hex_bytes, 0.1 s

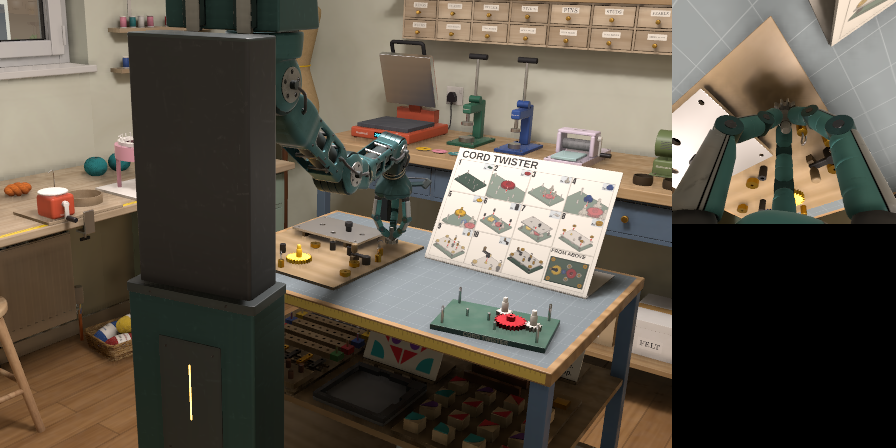R 157 590 1881, 1 100 0, -22 1 -98, 8, tips 0 -11 152, 12 7 152, -11 6 153. Base. Camera 651, 1 29 96, 100 -2 0

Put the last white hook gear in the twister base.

86E8A0776800800800FFF800800800800800800800800800800800800
